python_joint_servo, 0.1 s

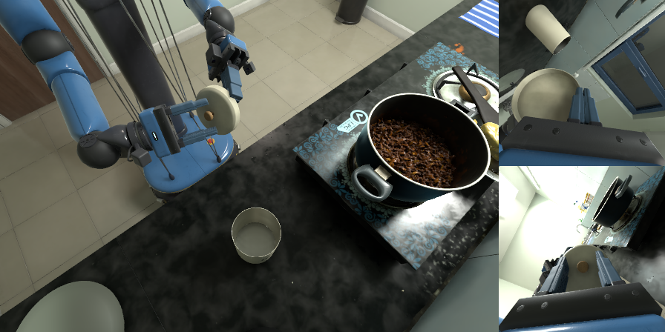R joints 4 7 84 92 -75 142, 553 -36 1104, 33 94 4, 60 -17 -78, 52. L joints -15 -11 111 42 -19 -94, 555 36 1124, 88 -46 -7, 33 51 80, 1. Torso joints 818. Camera 863 -165 1510, -36 28 -89, 62 78 -1
right.servo_j([0.077, 0.126, 1.464, 1.609, -1.311, 2.476])
right.gripper.move(0.052)
left.servo_j([-0.268, -0.188, 1.940, 0.730, -0.327, -1.642])
left.gripper.move(0.001)
torso.move(0.818)

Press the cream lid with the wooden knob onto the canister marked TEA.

right.servo_j([0.077, 0.126, 1.462, 1.610, -1.311, 2.474])
right.gripper.move(0.012)
left.gripper.move(0.000)
